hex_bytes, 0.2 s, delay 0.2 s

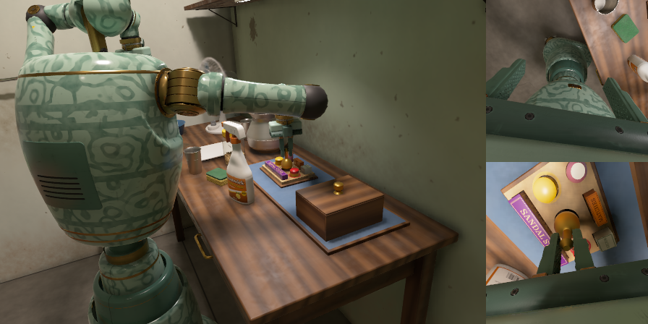R 118 462 1144, 0 100 0, 100 0 10, 17. L -375 171 1169, 0 100 0, 95 0 -31, 110. Base. Camera 560, -4 39 92, 100 9 0

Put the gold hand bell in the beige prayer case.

7F47F884E800800800DE9800800800800800800000800800800
